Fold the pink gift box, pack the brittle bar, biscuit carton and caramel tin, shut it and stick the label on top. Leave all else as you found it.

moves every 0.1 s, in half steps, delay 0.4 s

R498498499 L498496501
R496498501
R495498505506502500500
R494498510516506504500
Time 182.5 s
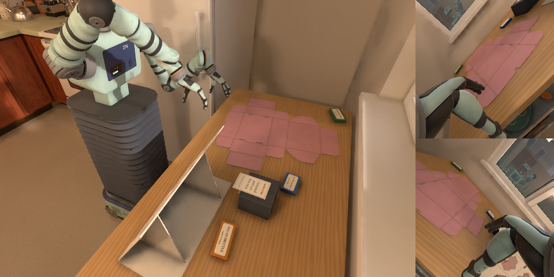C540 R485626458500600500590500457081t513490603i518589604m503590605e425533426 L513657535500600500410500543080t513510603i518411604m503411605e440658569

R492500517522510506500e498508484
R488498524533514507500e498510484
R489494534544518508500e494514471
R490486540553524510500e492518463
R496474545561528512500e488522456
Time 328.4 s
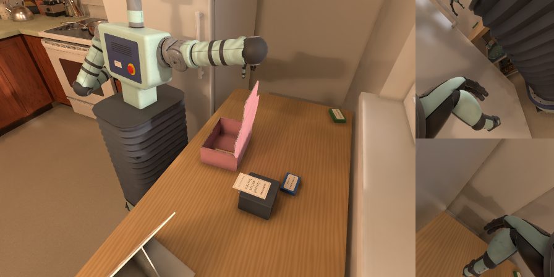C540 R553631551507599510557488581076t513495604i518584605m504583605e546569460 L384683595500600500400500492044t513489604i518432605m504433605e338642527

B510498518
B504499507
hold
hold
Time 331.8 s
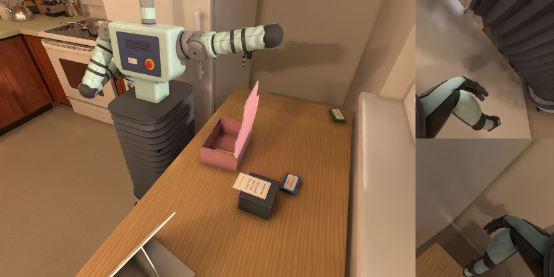C540 R555630580505599511545488589076t513495604i518584605m504583605e558564485 L380683597500600500403500476044t513489604i518432605m504433605e345642524

R600496435500532500500
R600496435500532498500
R599496433500532498500
R597496433500534498500
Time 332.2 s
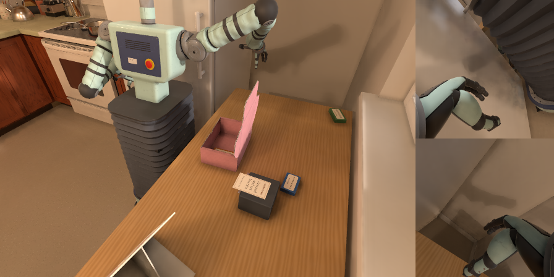C540 R577630566508599510564488576076t513495604i518584605m504583605e549544485 L380683597500600500403500476044t513489604i518432605m504433605e345642524

R596496435498534498500
R596496437498532498500
R598496437500532498500
R598496435500532498500
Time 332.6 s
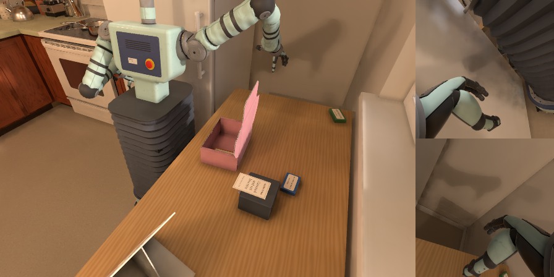C540 R599630551510599508581487558076t513495604i518584605m504583605e547542485 L380683597500600500403500476044t513489604i518432605m504433605e345642524

R598496435498532498500
R600496435500532498500
R600496435500534498500
R600496435500534498500
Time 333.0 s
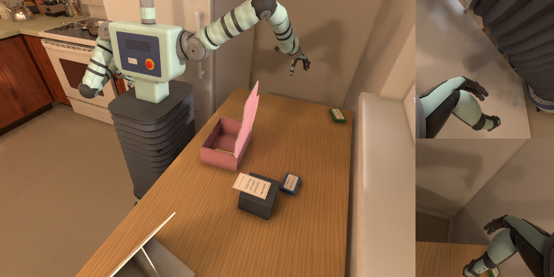C540 R621629537512599505592487536076t513495604i518584605m504583605e550545488 L380683597500600500403500476044t513489604i518432605m504433605e345642524

R597496433500532498500
R592498436500530498500
R584500441500528498500
R553506464498520498500
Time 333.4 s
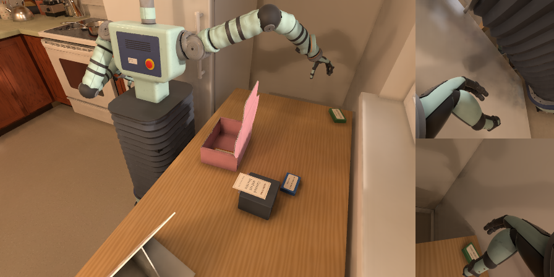C540 R644628523513599502598487513076t513495604i518584605m504583605e557563483 L380683597500600500403500476044t513489604i518432605m504433605e345642524

R517508491
R500502502498502498500
R494500503
R494500501500500500500
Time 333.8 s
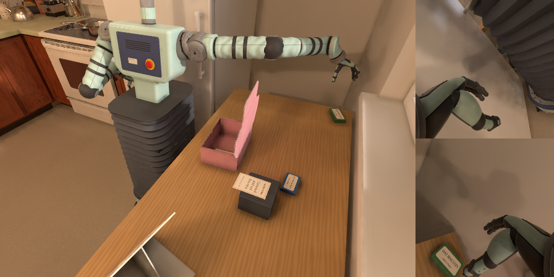C540 R664628509513599500599487491076t513495604i518584605m504583605e564585493 L380683597500600500403500476044t513489604i518432605m504433605e344642524

hold
R498498502
hold
L498500500
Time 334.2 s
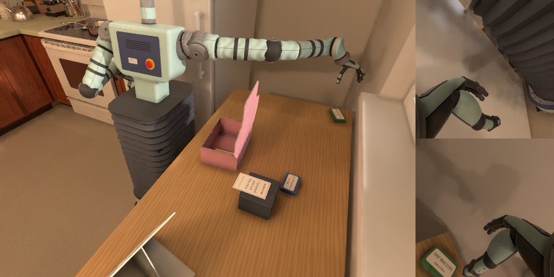C540 R665629509514599498598486489076t513495604i518584605m504583605e564586494 L380683597500600500403500476044t513489604i518432605m504433605e344642524

R496506501e500508502 L498508500e467488507
R498520500e502524502 L498520498e437478513
R498532502498500500500e502540500 L498532498500500500500e434484520
R498542502e504548497 L498542500e441490523
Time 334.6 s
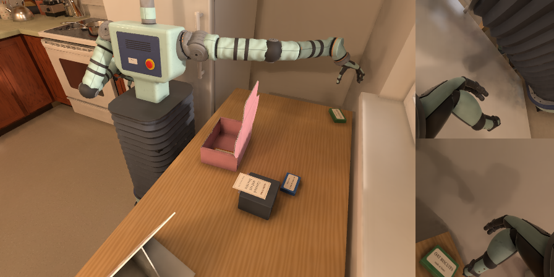C540 R665629509514599498598486489076t513495604i518584605m504583605e564586494 L380683597500600500403500476044t513489604i518432605m504433605e345642524

R498550500e503552495 L498552500500500500500e449494526
R498550500e501550496 L498552500e461498526
R498542498e502542498 L498544498500500498500e473502522
R498532498e502534498 L498536498e480504517
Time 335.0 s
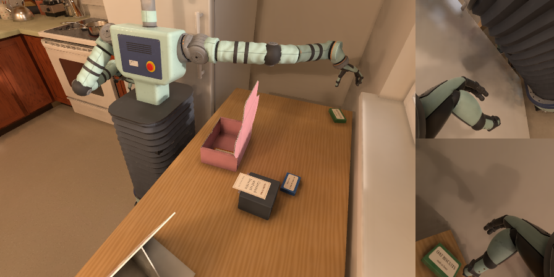C540 R665636509514599497599486490076t513495604i518584605m504583605e565594494 L380689597499600499403499476044t513489604i518432605m504433605e331639528

R498528498500500500500e502530498 L498532498e484506516
R496532499e502530498 L498534498500500500500e483506519
R498536498e501534496 L498538500e483506523
R498536500e502534498 L498538500e483504525
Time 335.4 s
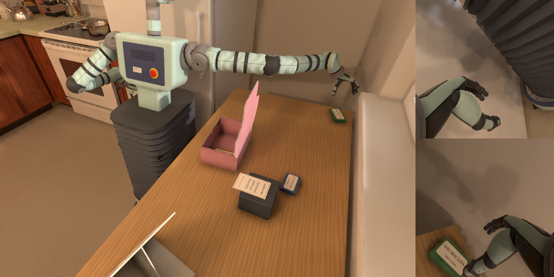C540 R665647509513599497599486490076t513495604i518584605m504583605e565604493 L380700597499600499403499476044t513489604i518432605m504433605e324639533

R498534500e502532498 L498538500e482502529
R496534499e500534498 L498538500e483498533
R496528499502500500500e499534496 L498534498e485490537
R496518499e499534496 L498524500502500498500e485484539
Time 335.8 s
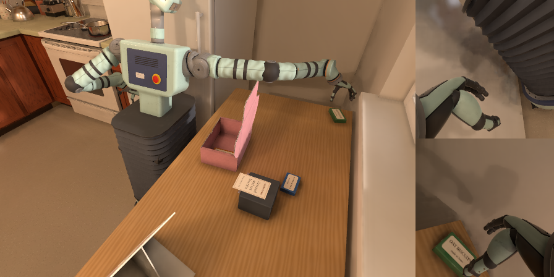C540 R665656509513599497599486490076t513495604i518584605m504583605e565611492 L380709597499600499403499476044t513489604i518432605m504433605e320640538

R497504496e499528494 L498510500e485474539
Le488478526
L498498498
hold
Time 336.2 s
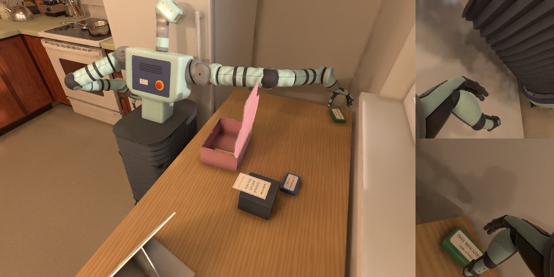C540 R665664509513599498599486490076t513495604i518584605m504583605e565618492 L380717597499600499403499476044t513489604i518432605m504433605e317638546

hold
R498502500
R502524498502502502500
R506544497503504506500t500503500i500497500m500498500
